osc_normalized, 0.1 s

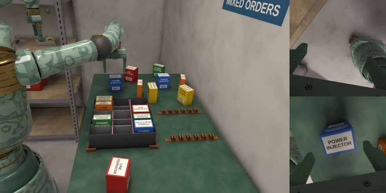R 597 7 122, -1 -1 -100, 89 -45 0, 92. L 339 462 231, 0 0 -100, 0 -100 0, 110. Base. Camera 89 -908 558, 54 68 -49, 80 -60 5

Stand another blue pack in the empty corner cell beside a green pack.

[0.003, 0.002, -0.001, 0.000, 0.000, 0.000, -0.67, 0.000, 0.000, 0.000, 0.000, 0.000, 0.000, -1.00, 0.000, 0.000, 0.000]
